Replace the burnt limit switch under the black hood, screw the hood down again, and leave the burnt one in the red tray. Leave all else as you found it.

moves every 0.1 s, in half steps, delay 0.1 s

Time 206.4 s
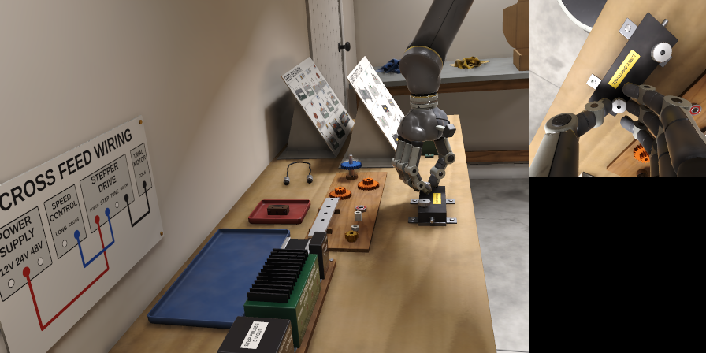C518 R585617561500600500400500493020t500479675i530516676m500523678r470516676e626464530

R496500501500606500500
R498498501500608500500e467492485
R498498501500608500500
R497500503500608500500
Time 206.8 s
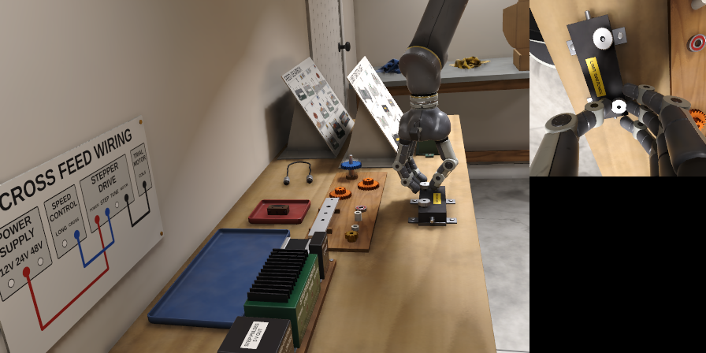C518 R585617561500600499427500569020t500479675i530515676m500523678r470515676e619462526

R497500503501608498500
R499498504502606499500
R499500504502606501500
R499500504500608500500
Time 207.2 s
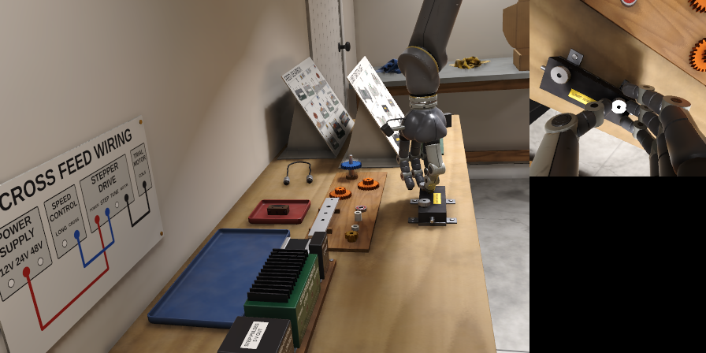C518 R585617560500600500501500600020t500479675i530515676m500523678r470515676e610461521

R501500504500608500500e467500483
R501500504500608500500
R501498502500608500500
R501500502501608498500
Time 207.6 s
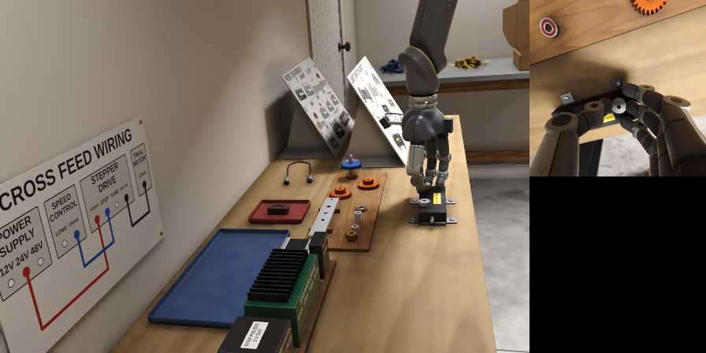C518 R584617561500600500575501566020t500479675i530515676m500523678r470515676e602461517

R503500503501608498500
R504500501500608500500
R504500501500606500500e465508478
R504500501501606498500
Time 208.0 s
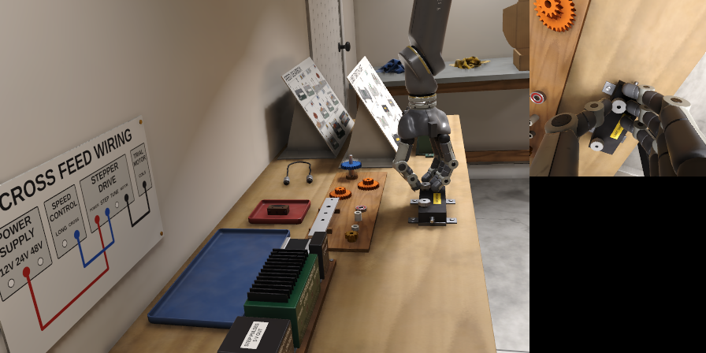C518 R584617561500600500599500489020t500479675i530515676m500523678r470515676e594463512

R502500499501608498500
R502500499500608500500
R502500499500608500500e461516475
R502500499500608500500
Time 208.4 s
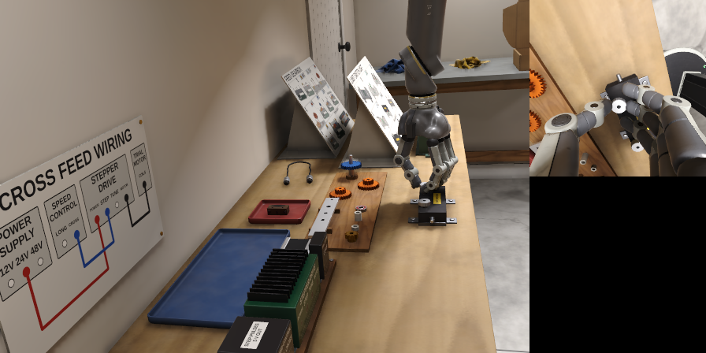C518 R584617561500600500560500420020t500479675i530515676m500523678r470515676e584466506

R502500499500606500500
R501500498500596500500
R501500498501556498500
R501500498501518498500
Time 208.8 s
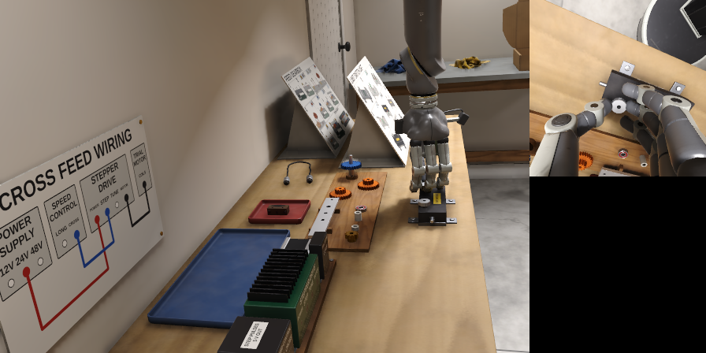C518 R585617561500600500489500401020t500479675i530515676m500523678r470515676e576471500

hold
hold
R499500498500496500500t500507498m500493498
R499500498500492500500t500502499m500498499e499500498
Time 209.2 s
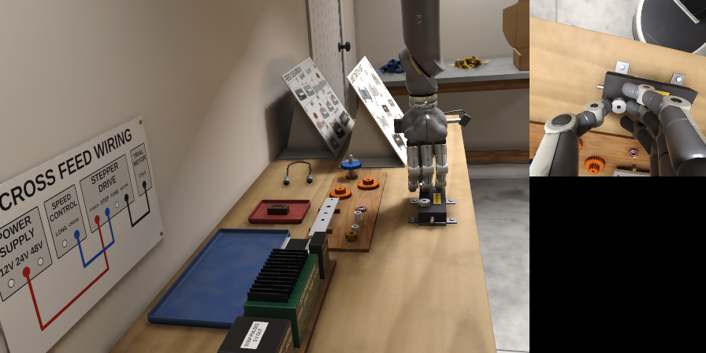C518 R585617561500600500487500401020t500479675i530515676m500523678r470515676e576471500

R501498498500486500500t500499500i500501500m500501500r500501500e493504496
R501500498500474500500t500498500i500503500m500502500r500503500
R499500498500446500500t500497500i500504500m500504500r500504500
R500500500500420500500t500496500i500506500m500505500r500506500
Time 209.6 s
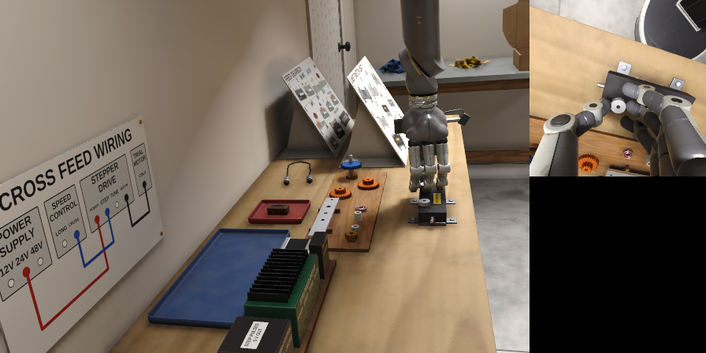C518 R585617561500600500503500400025t500476676i530517676m500524678r470517676e577470500

R500500500500404500500t500495500i500507501m500502500r500507501
R500498500500396500500i500506502r500506502
R500498500500392500500t500498500i500505502
R502500501500392500500i500503501r500503501
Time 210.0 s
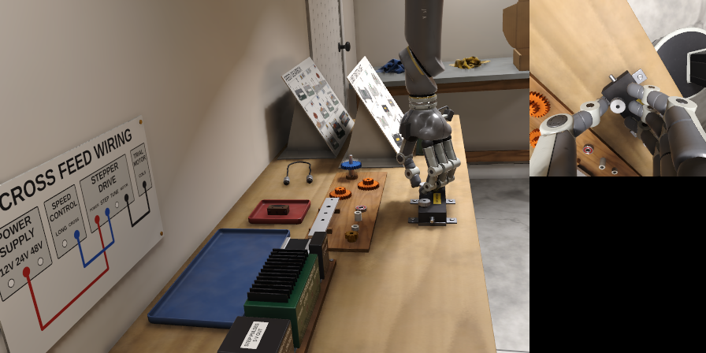C518 R585617561500600500571500429032t500472676i530524678m500527678r470524678e585465506

R500500500498394499500
R499498502498394501500
R499498502499394502500
R502500501500392500500
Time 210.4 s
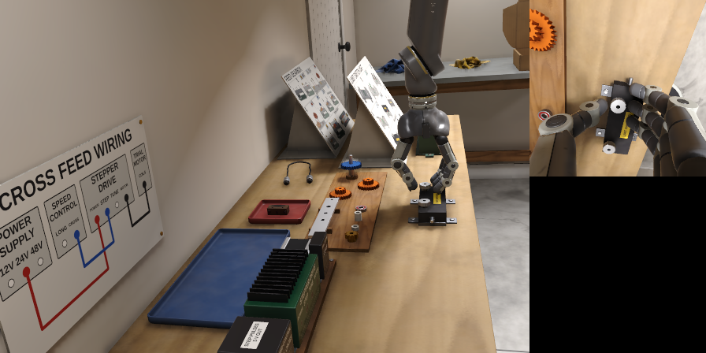C518 R585617561500600500600500504032t500471676i530526678m500527678r470526678e594463512

R501500498500392500500e547492525
R499500498500394500500
R502500501500394500500
R500500500498394499500
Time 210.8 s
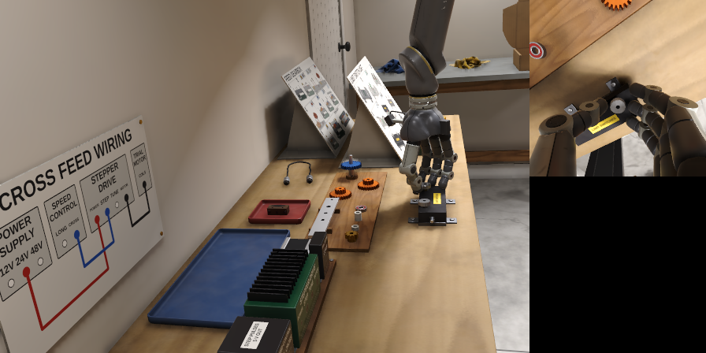C518 R585617561500600501564499577032t500471676i530526678m500527678r470526678e603461517

R500500500498394501500
R500500500499394502500
R502498501500394500500
R500498500500394500500
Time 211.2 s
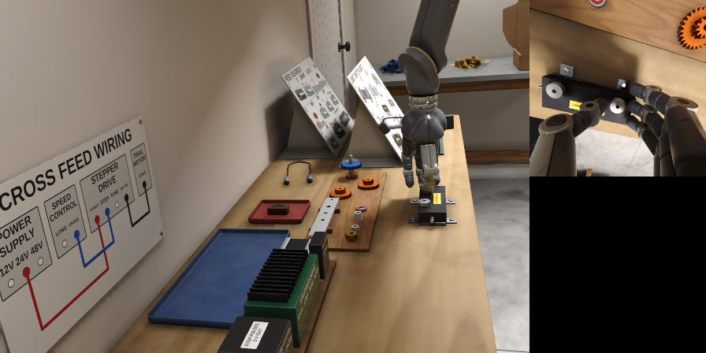C518 R585617561500600500487500599032t500471676i530526678m500527678r470526678e611461522

R500500500500392500500
R500502500500392500500
R500500500498394499500
R500500500498394499500
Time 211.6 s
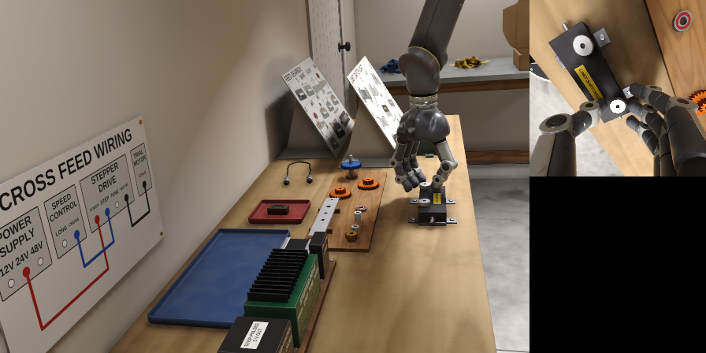C518 R585617561500600500418500557032t500471676i530526678m500527678r470526678e619462526

R500500500500394500500
R500500500500394500500
R500500500500394500500
R500500500500392500500e544514522
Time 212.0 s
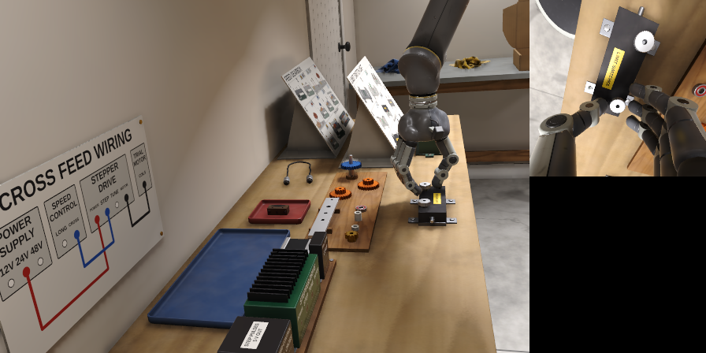C518 R585617561500600500402500478032t500471676i530526678m500527678r470526678e627464530

R500500500500392500500
R502500501500394500500
R500502500500394500500
R498500499500394500500
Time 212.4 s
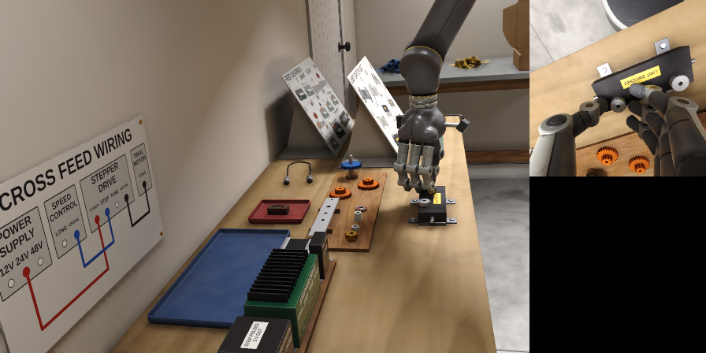C518 R585617561500600500450500413032t500471676i530526678m500527678r470526678e635467534

R500500500500396500500
R501500498500396500500
R500500500500398500500e537522516
R500500500498402499500e559540527
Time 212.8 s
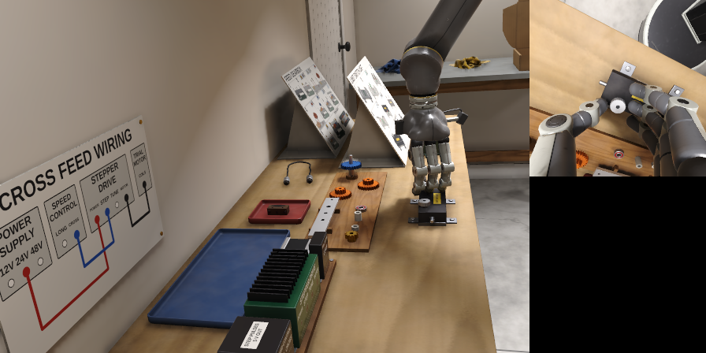C518 R584617561500600500528500404032t500471676i530526678m500527678r470526678e642471538

R502500501500434500500e550536522
R499500502500474500500
R499500498500496500500
hold
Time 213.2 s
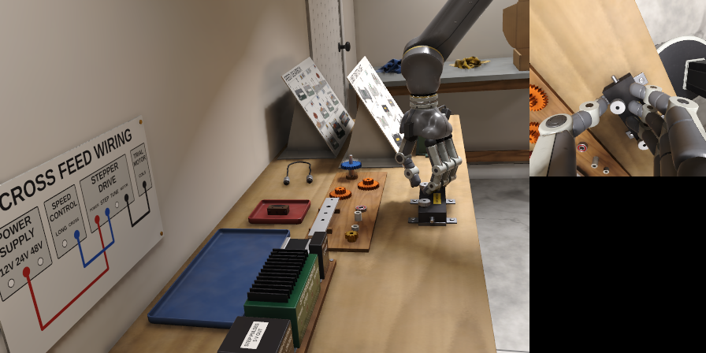C518 R585617561500600500564500423032t500471676i530526678m500527678r470526678e649476541

Rt500503500i500497500m500497500r500497500
R500500500500502500500t500505500i500495500m500494500r500495500
R498500499500504500500t500505500i500495500r500495500
R500500500500508500500t500505500i500495500m500494500r500495500
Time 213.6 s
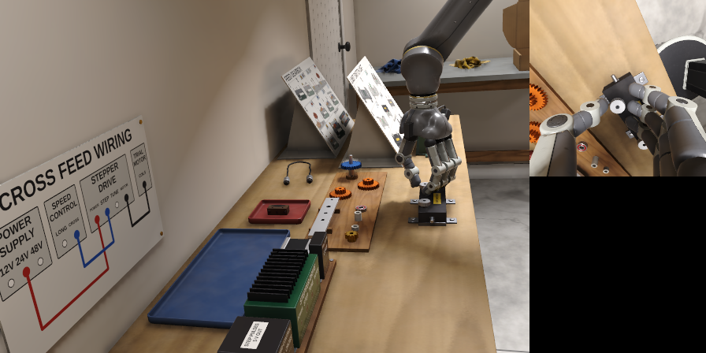C518 R585617561500600500563500422026t500474676i530523678m500523678r470523678e648475540

R502500501500512500500t500501500i500499500m500499500r500499500
R500500500500520500500t500505498i500498499m500497499r500498499
R500500500500528500500t500509496i500497498m500495497r500497498
R500500500500544500500t500511495i500496498m500493497r500496498
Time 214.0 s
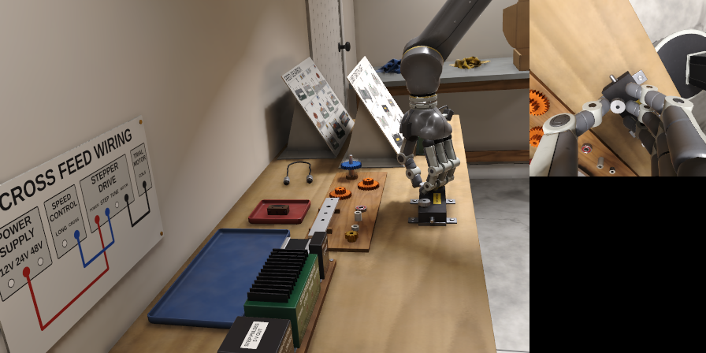C518 R585617561500600500553500415023t500476676i530520678m500522679r470520678e648475540

R500500500500562500500
R501500498500582500500t500510497i500497500m500492498r500497500e463476484
R501498498500596500500t500509498i500498500e443464474
R501498498500600500500
